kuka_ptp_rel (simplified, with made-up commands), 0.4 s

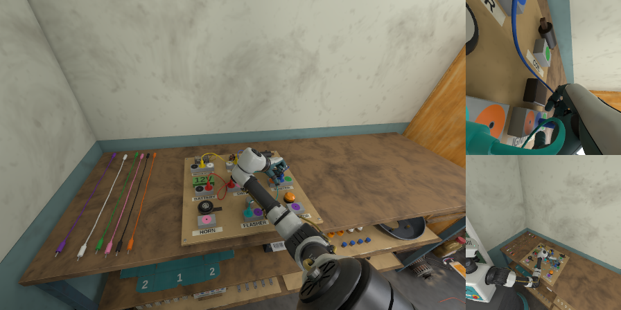R joints 18 37 87 -21 -105 29, 360 -599 29, -58 -36 -73, 50 -87 4, 22, tips 16 22 106, 17 73 107, 6 43 73, -10 41 62, -22 40 56. Torso joints 308. Base. Head -41 34. Camera 90 -63 561, 59 -54 -60, -65 -76 4

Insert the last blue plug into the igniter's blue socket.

PTP_REL {A1 7.66, A2 -1.14, A3 0.94, A4 -3.50, A5 -4.78, A6 -7.26}
GRIP(26.2)
SET_thumb({thumb_x 0.6, thumb_y 2.3, thumb_z -0.2})
SET_index({index_x 0.1, index_y -2.0, index_z 0.4})
SET_middle({middle_x 0.0, middle_y 0.4, middle_z 0.1})
SET_ring({ring_x 0.1, ring_y 0.1, ring_z 3.5})
SET_little({little_x 0.9, little_y -0.8, little_z 2.4})
